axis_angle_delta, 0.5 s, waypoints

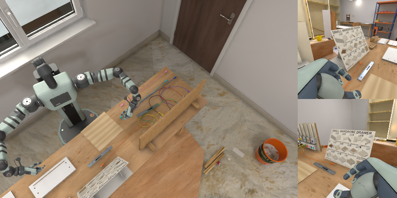R 495 -325 237, -31 72 -62, 91 41 1, 15, tips 12 20 105, 12 59 105, 5 37 62, -8 34 55. L 458 360 228, -25 -72 -65, -95 32 1, 15, tips 13 -20 104, 12 -59 105, 5 -37 62, -8 -34 55. Base. Camera 1157 87 1892, -38 29 -88, 53 84 5

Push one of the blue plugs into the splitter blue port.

right position: 0.1 0.0 0.0; rotation: -0.87 0.47 0.13 0.1; gripper: 1.5; thumb: 0.0 0.0 0.0; index: 0.0 0.0 0.0; middle: 0.0 -0.1 0.1; ring: 0.0 0.0 0.0
left position: -7.4 12.3 -6.6; rotation: 0.19 -0.02 0.98 24.0; gripper: 1.5; thumb: 0.0 0.0 0.1; index: 0.0 0.0 0.0; middle: 0.0 0.0 0.0; ring: 0.0 0.0 0.0
base: 0.0 0.0 0.0
